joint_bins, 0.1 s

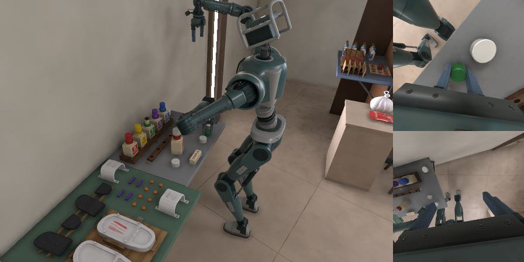R joints 141 27 -128 65 -47 101 -153, 505 -237 463, 0 0 -100, 0 -100 0, 110. L joints 59 42 -95 131 -124 86 32, 269 125 22, 0 0 -100, 86 52 0, 33. Torso joints 414. Base. Camera -225 1368 985, 34 -74 -58, -91 -42 1

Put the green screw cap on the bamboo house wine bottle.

128 128 128 128 128 128 128 255 130 129 132 130 132 131 133 0 128 128 128 128
